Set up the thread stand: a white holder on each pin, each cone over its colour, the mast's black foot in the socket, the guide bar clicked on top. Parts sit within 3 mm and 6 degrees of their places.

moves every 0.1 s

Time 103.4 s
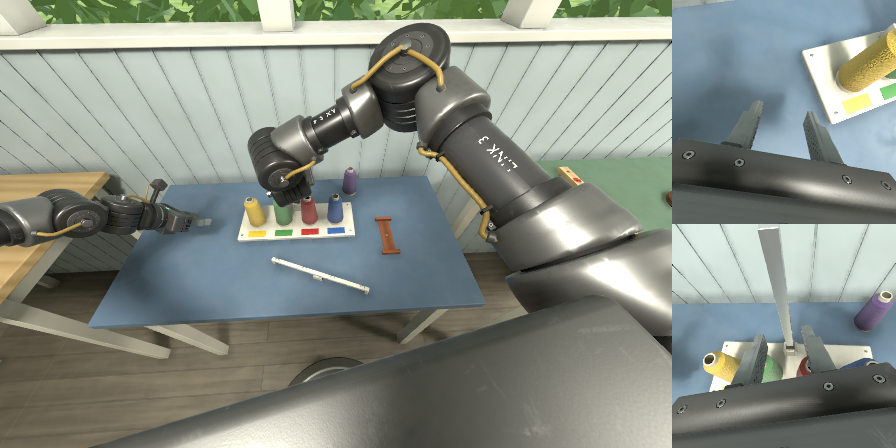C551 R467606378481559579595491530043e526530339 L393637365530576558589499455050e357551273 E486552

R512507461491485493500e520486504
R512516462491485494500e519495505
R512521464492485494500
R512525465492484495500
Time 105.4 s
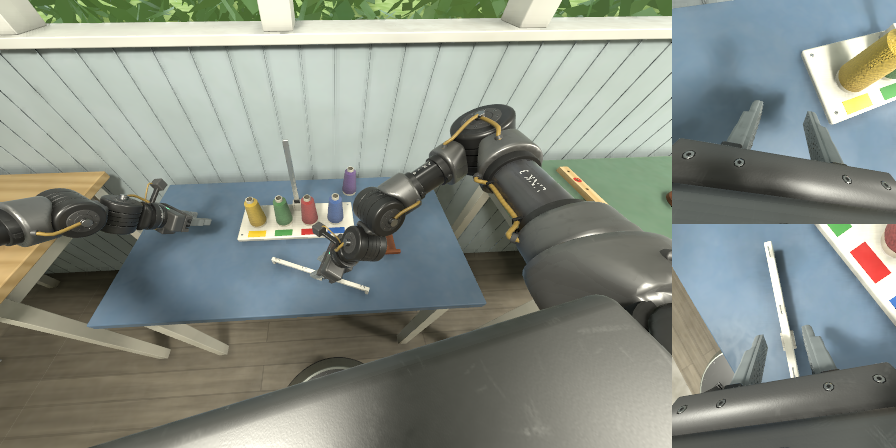C551 R486643326449584518533500595043e569557348 L393636365530576558589500455050e357551273 E486552

hold
R500506500
R501512500
R501521500
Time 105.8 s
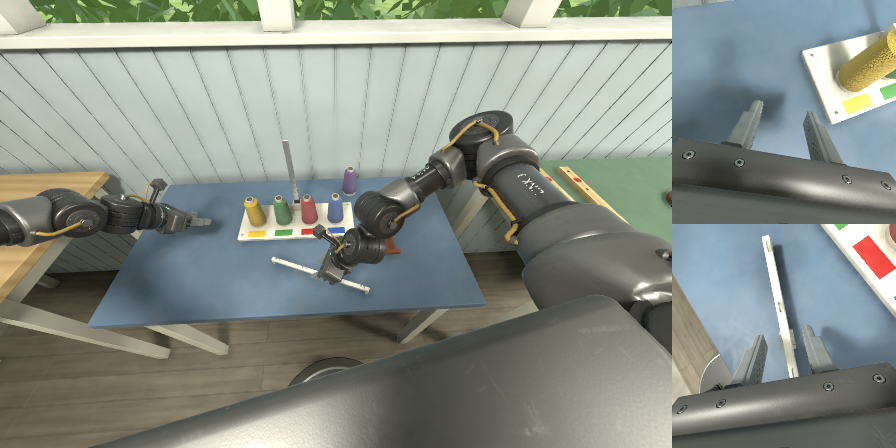C551 R487646326449584518533499595043e570560348 L393636365530576558589499455050e357551273 E486552

R501526500
R501523500
R500516500500500501460
R500508500500499501460
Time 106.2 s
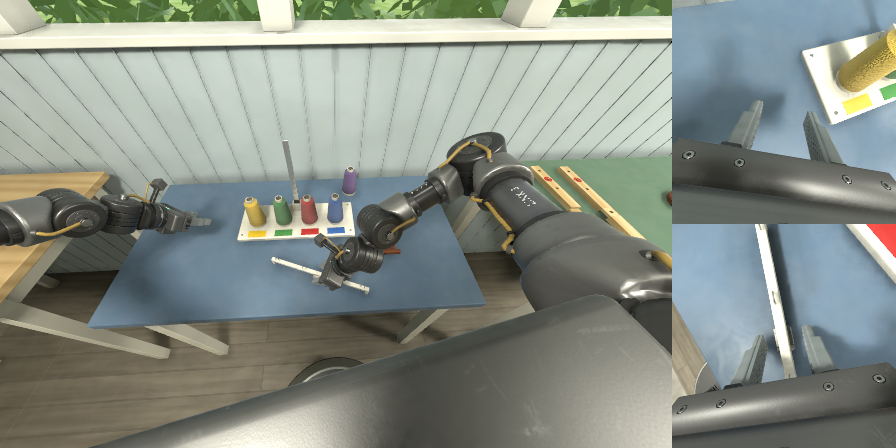C551 R487655326448584518532500595036e572569346 L393636365530576558589500455050e357551273 E486552

R500504500500500500460
R500501500500500500471
hold
hold
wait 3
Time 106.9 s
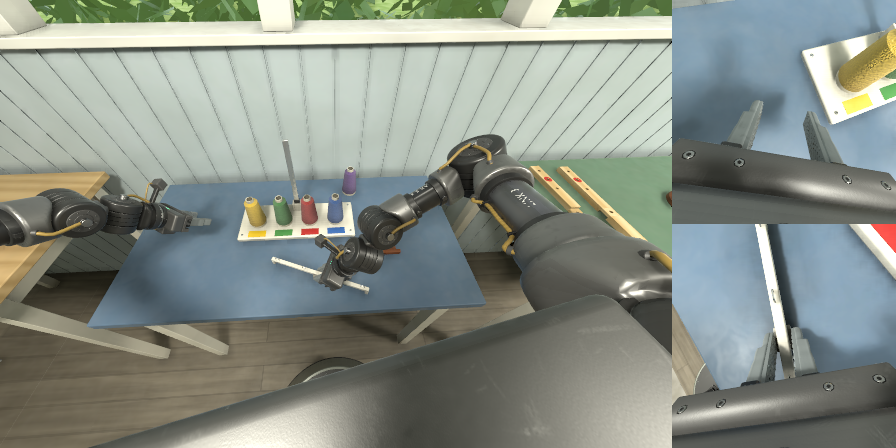C551 R487655326448584518532500595019e573570346 L393636365530576558589500455050e357551273 E486552

R500491502500499500500e497487503
R499479506500498500500e497475505
R496466516500496499500e499464506
R494459525500494499500e504459505
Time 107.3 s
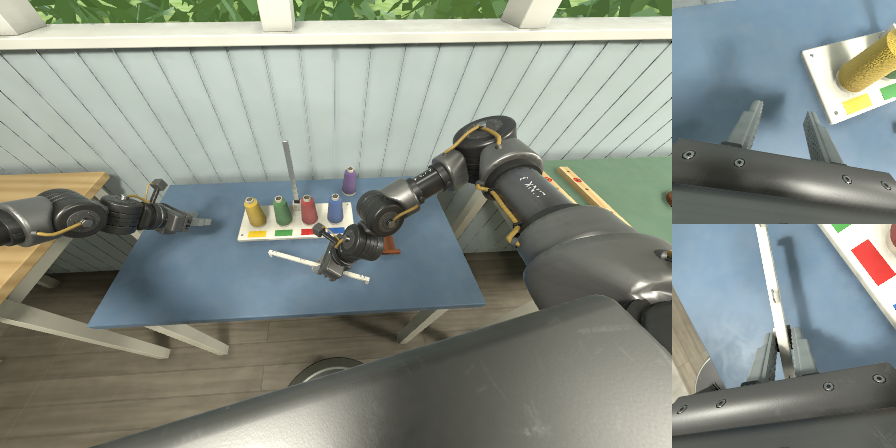C551 R486646330448584516528500596019e572562347 L393637365530576558589500455050e357551273 E486552

R494456531500494499500e505456503
R495456533500494500500e508457500
R494455534500494500500
R494457534500494500500
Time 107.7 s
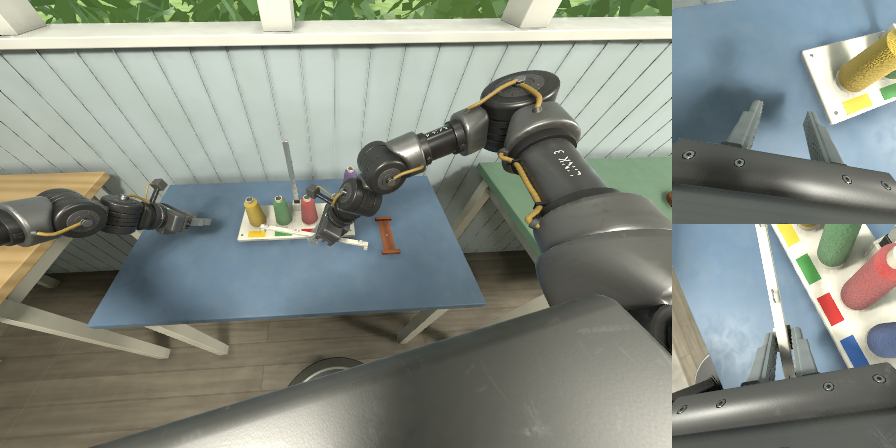C551 R483627344447584511519500598019e575544347 L393637365530576558589500455050e357551273 E486552

R494457534500494500500
R494457534500494500500
R493457534500494500500
R492458534500494500500
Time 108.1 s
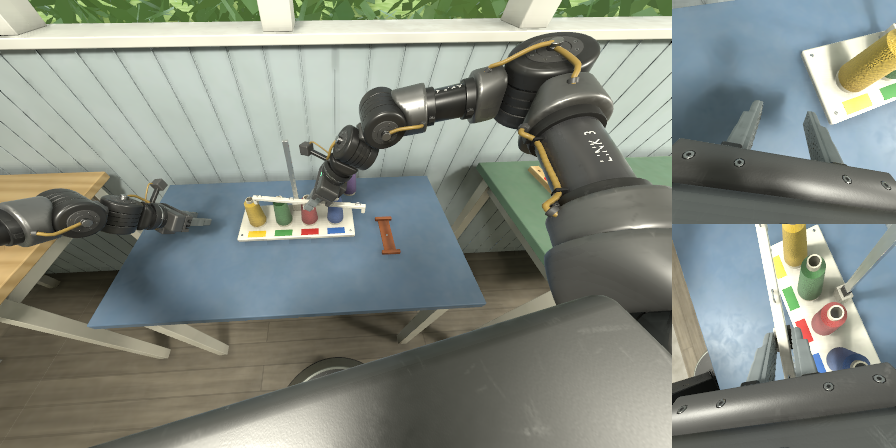C551 R480609358446584506510500599019e576532346 L393637365530576558589500455050e357551273 E486552

R491459535500494500500
R491459536500495500500
R491459536500495500500e482475495
R490460536501494501500
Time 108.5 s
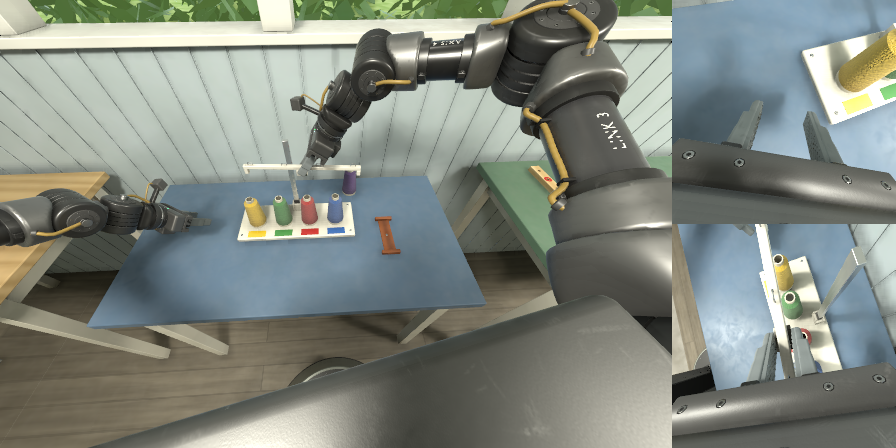C551 R476592374446584501502500600019e571522344 L393636365530576558589500455050e357551273 E486552

R490461537501494501500
R490464537500495500500
R491473531500496500500
R493485522
